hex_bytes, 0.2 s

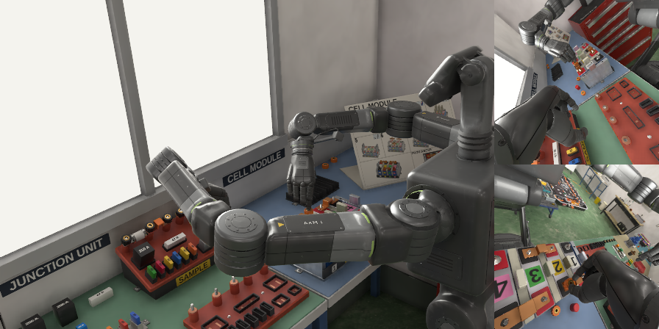R 115 729 1302, 0 100 -1, -14 -1 -99, 1, tips 15 35 125, 16 58 125, 6 44 75, -10 41 66, -22 39 59. L -132 670 1124, 0 100 0, -71 0 -70, 24, tips 15 -19 124, 15 -74 126, 6 -43 74, -10 -40 66, -22 -39 59. Base. Camera 1724, -3 41 91, 100 8 0

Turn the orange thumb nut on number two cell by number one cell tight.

8017FC8058058062D3FE3800800800800800800800800800800800800800800800800800800800800800BE4800800800800800800800800800800800800800800800800800800
